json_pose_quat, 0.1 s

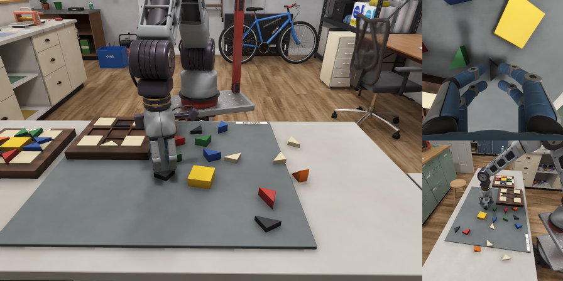R 830 -210 52, 0 0 -100, 100 2 0, 20, tips 18 -18 146, 18 18 147, -18 18 146, -18 -18 146. Camera 1404 -242 443, -83 22 -50, 26 97 0
{"arm": {"position": [0.830, -0.210, 0.052], "rotation": [0.001, 0.701, 0.713, -0.001], "gripper": 0.020, "thumb": [0.018, -0.018, 0.146], "index": [0.018, 0.018, 0.147], "middle": [-0.018, 0.018, 0.146], "ring": [-0.018, -0.018, 0.146]}}

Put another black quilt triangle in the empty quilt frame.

{"arm": {"position": [0.830, -0.210, 0.035], "thumb": [0.018, -0.018, 0.147], "middle": [-0.018, 0.019, 0.147], "ring": [-0.018, -0.019, 0.146]}}
